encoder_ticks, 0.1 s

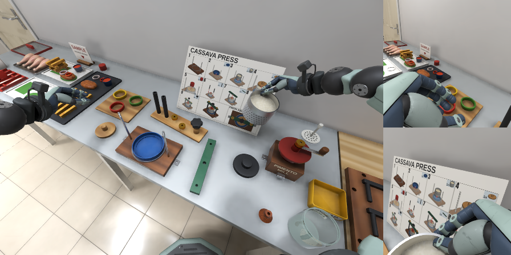R joints 132 64 48 92 30 -21 -12, 587 -281 238, 9 77 -63, 96 -24 -16, 0, tips 12 32 104, 18 40 105, 7 43 104, -11 44 103. L joints 126 82 70 116 43 13 -4, 553 312 263, 48 -66 -58, -81 -58 -1, 18, tips 13 -24 104, 17 -55 105, 3 -54 106, -11 -54 102. Torso joints 758. Base. Head -3 50. Camera 131 -4 606, 64 -3 -77, -5 -100 0
3554,2771,2597,3096,2391,1810,1908,0,12,32,104,18,40,105,7,43,104,-11,44,103,3480,2982,2841,3366,2536,2192,1999,18,13,-24,104,17,-55,105,3,-54,106,-11,-54,102,758,0,0,2048,2015,2619

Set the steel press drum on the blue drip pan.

3520,2703,2617,3107,2356,1825,1954,0,19,65,85,15,23,96,4,35,100,-9,35,99,3481,2984,2841,3367,2537,2192,1999,18,13,-24,105,17,-54,105,3,-54,106,-11,-54,102,758,0,0,2048,2015,2619
